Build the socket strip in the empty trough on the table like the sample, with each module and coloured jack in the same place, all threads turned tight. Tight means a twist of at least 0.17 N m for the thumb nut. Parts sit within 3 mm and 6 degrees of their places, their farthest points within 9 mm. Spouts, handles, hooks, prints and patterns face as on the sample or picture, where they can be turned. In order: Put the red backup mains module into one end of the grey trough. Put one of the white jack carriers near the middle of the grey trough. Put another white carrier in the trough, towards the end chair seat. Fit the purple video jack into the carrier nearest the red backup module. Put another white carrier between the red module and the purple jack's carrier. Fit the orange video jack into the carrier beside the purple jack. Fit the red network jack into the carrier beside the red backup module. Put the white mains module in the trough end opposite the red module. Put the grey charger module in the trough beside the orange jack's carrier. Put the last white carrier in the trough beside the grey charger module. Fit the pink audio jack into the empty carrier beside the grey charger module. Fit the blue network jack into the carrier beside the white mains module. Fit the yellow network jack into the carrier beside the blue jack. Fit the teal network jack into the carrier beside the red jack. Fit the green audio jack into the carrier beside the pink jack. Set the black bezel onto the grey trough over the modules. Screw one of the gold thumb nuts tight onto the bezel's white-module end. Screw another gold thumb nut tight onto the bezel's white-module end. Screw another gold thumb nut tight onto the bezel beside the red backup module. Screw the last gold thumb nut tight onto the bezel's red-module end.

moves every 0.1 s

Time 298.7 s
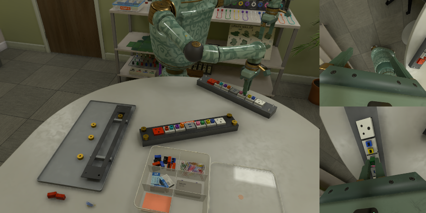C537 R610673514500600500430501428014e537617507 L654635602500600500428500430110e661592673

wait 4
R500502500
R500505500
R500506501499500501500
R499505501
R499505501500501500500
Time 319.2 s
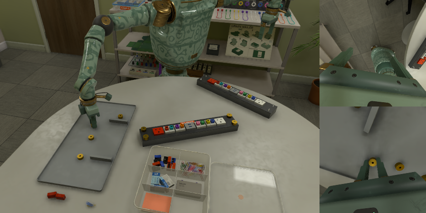C537 R424689462500600500549500413022e436594522 L654635602500600500428500430110e661592673

hold
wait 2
R500489500
R500477500e492494510
R500465500e490490514
R500460500e491487514
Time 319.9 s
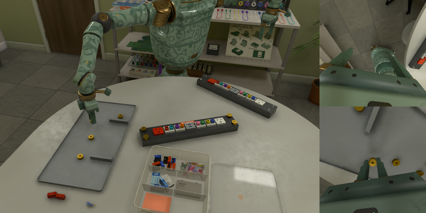C537 R424680462500600500549500413022e433592526 L654635602500600500428500430110e661592673

R500466500e494489511
R500477500e497493505
R500489500e498499503
Re499501501
hold
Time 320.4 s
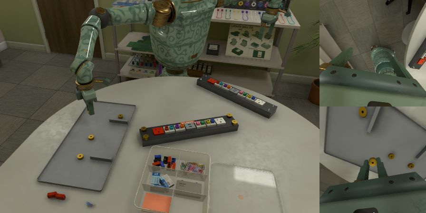C537 R424669462500600500549500413022e431589530 L654635602500600500428500430110e661592673

hold
hold
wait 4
B502501501
B507505504
B513511508
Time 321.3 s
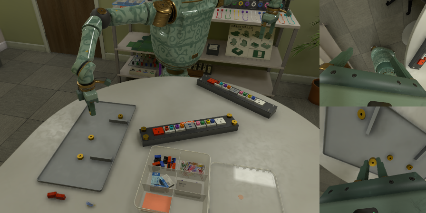C537 R428670461501600500550500413022e433589529 L656635602501600500429500430110e662592674

B519515512
B523518515
B524520516
B523519515
R500499501 B521516513
